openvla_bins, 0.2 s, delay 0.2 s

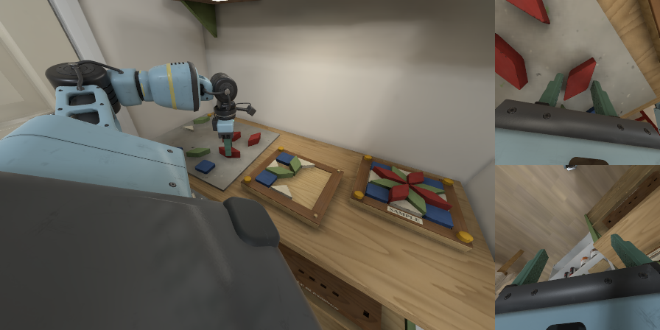R 293 179 2, 0 78 63, -37 -58 72, 110. L -68 -62 621, 1 77 63, 3 63 -77, 49. Base. Head 68 39. Camera 1202, 0 -78 -63

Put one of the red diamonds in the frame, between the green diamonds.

128 128 128 128 128 128 255 128 128 128 128 128 128 2 128 128 128 128 128
